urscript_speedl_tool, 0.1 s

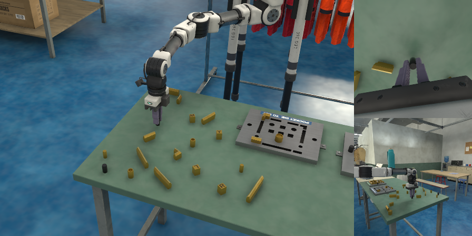R -67 885 1256, 0 100 0, 41 0 91, 16. Base. Camera 927, 1 57 82, 100 -1 0

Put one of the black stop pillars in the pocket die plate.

speedl(in_tool([-0.146, 0.065, -0.138, 0.00, 0.00, 0.00]), a=5)
rq_move(255)
set_base([0.000, 0.000, 0.00])
